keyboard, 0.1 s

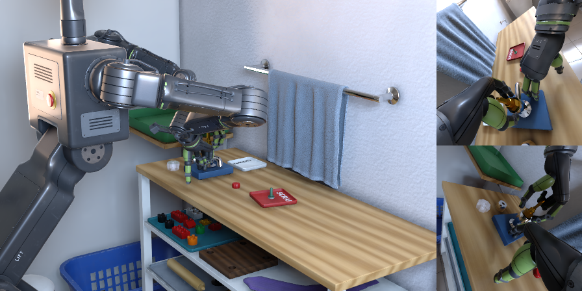R -71 648 1947, 3 100 9, 36 -9 93, 92, tips 15 -7 124, 24 101 125, 6 100 125, -10 40 66, -22 39 60. L -33 582 2048, 0 100 2, -82 -1 57, 39, tips 15 -20 124, 24 -74 125, 6 -74 125, -10 -40 66, -22 -39 60. Base. Camera 681, 0 28 96, 100 0 0

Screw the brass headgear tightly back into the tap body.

R> x15 L> s1 q6
